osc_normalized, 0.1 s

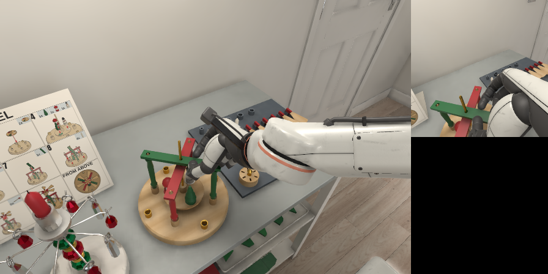R 546 215 180, 40 49 -78, 69 -71 -9, 7, tips 25 46 155, 25 85 157, 9 63 92, -14 60 82, -31 58 74. Base. Camera 188 417 644, 61 -40 -68, -55 -84 1

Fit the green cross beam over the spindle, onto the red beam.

[-0.001, -0.002, -0.014, 0.000, 0.000, 0.000, 1.00, 0.000, 0.000, 0.000, 0.000, 0.000, 0.000, 0.000, 0.000, 0.000, 0.000, 0.000, 0.000, 0.000, 0.000, 0.000, 0.000, 0.000, 0.000]
